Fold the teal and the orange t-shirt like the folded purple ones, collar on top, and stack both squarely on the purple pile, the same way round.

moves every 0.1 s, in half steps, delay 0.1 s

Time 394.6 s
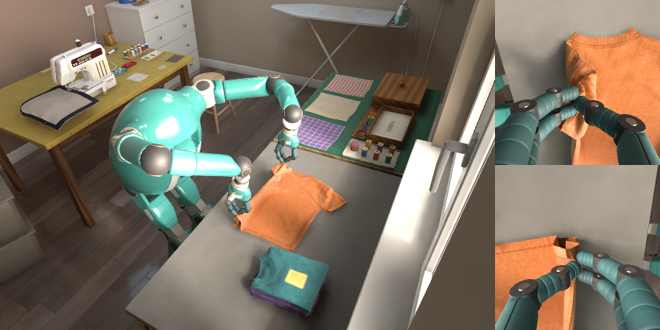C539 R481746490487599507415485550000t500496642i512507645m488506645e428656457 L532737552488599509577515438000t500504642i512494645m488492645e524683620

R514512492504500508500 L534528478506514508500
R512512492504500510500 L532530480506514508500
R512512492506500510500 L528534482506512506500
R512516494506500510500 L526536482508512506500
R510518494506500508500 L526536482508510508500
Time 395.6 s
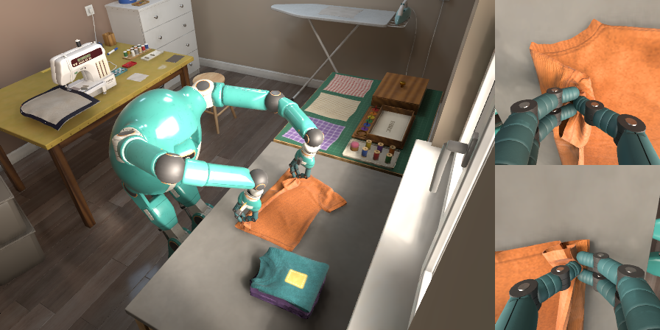C539 R486752488475596515417471548000t500496642i512507645m488506645e436665459 L543750545479596521564530429000t500504642i512494645m488492645e522690599

hold
hold
L498484502498498498500
R500498500498500500500 L496468504496496496500
R498494500498500498500 L490452506494492494500
R498494500498500496500 L484444510492490492500
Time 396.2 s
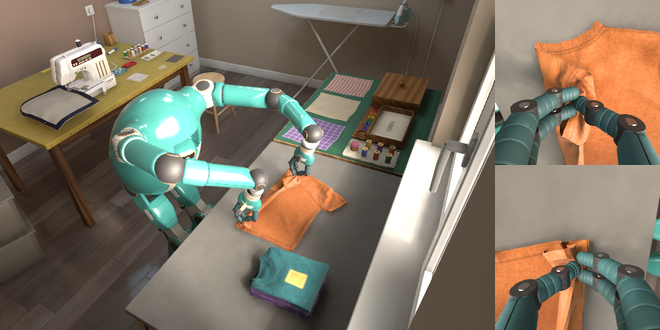C539 R486752488476596514417472548000t500496642i512507645m488506645e435664459 L542744545481597518567526430000t500504642i512494645m488492645e523687604

R498494500498500496500 L480442514492488490500
R496492502498500496500e496484502 L476450518492488492500e505468546
R494490504498500496500 L468456520492488492500
R494488506496500494500 L460460525492486492500
R492488506496500494500 L452468529492486492500
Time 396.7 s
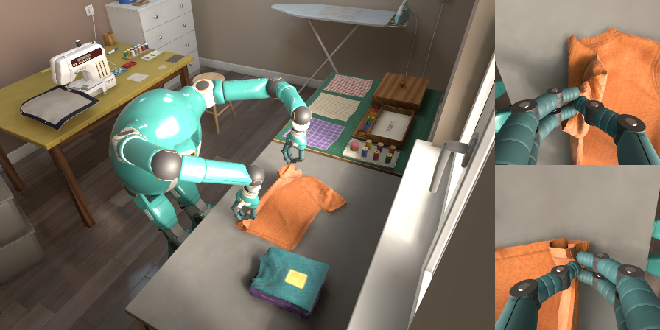C539 R485749488480597512416477549000t500496642i512507645m488506645e433660458 L534731550489599509576514437000t500504642i512495644m488492645e524679618

R490488506496500494500 L450476533492486490500
R490490506496500494500 L448486533494486490500i500509496
R490494506496500494500 L448496533494486492500t500485492
R492494506496500494500 L446504531494488492500
R492496508498500494500 L446510533494488492500
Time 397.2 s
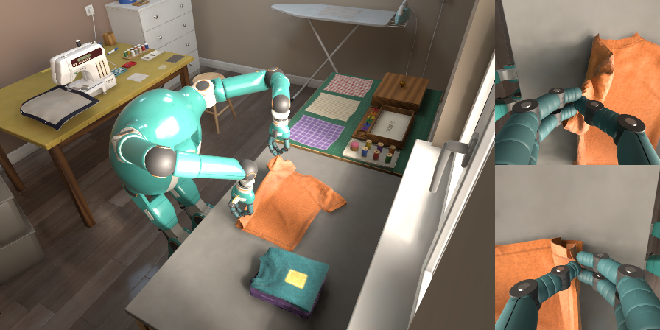C539 R482747490486599508415484550000t500496642i512507645m488506645e430656457 L520728558498600501584502446000t500504642i512497643m488492645e523677632

R490496506498500494500 L448516533496486492500m500515493
R490498506496500494500 L450518531496486494500i500510496
R490500506496500496500 L452522529496486494500
R490500506498500496500 L454530527496486494500
R492500506498500496500 L456540525498488494500t500485491e496502516
